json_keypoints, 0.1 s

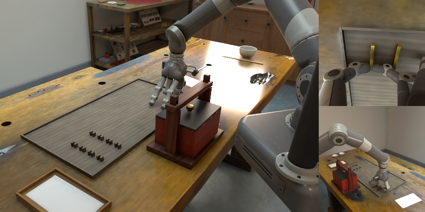R 663 151 9, -1 2 -100, -62 78 2, 3, tips 0 -16 157, 30 124 157, 0 11 159, -30 121 160. Base. Camera -400 562 567, 84 -27 -47, -29 -96 4
{"arm": {"points": [665.0, 148.7, 128.7, 670.4, 141.9, 8.4, 656.1, 160.0, 9.0], "thumb": [0.0, -15.7, 156.8], "index": [30.3, 124.3, 157.2], "middle": [0.0, 10.7, 159.0], "ring": [-30.3, 121.5, 160.0]}, "base": [0.0, 0.0, 0.000]}

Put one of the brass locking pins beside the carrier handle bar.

{"arm": {"points": [664.6, 148.9, 127.1, 668.7, 143.4, 6.8, 656.3, 159.0, 7.4], "thumb": [0.0, 1.3, 145.8], "index": [30.3, 117.6, 162.6], "middle": [0.0, -15.4, 140.0], "ring": [-30.3, 113.5, 166.0]}}
